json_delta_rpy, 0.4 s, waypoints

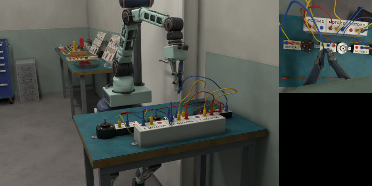R 613 105 1000, 24 -2 -97, 34 -94 10, 11. Base. Camera 1827 -480 1333, -92 30 -26, 32 95 -2

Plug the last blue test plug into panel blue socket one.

{"arm": {"position": {"x": 79.1, "y": 15.8, "z": -20.0}, "rotation": {"roll": 9.1, "pitch": -14.6, "yaw": -6.0}, "grip": 0.00}, "base": {"forward": 0.0, "left": -0.3, "turn_left": 0.0}}
